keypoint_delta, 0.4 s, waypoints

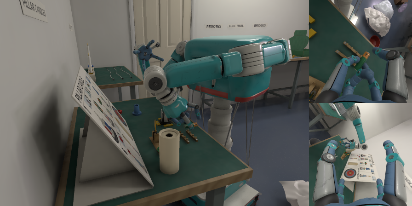R -32 100 964, 25 7 -97, -91 -31 -26, 126, tips 0 -73 123, 72 0 123, 0 72 123, -72 0 123. L 110 303 600, 53 83 18, 79 -56 25, 14, tips 0 44 123, 11 0 125, 0 17 79, -11 0 125. Camera 366, -1 34 94, 100 3 0

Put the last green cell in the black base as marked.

R500500500500500500500500500 L509474537468529477455520468t500500500i491500495m500500500r510500495
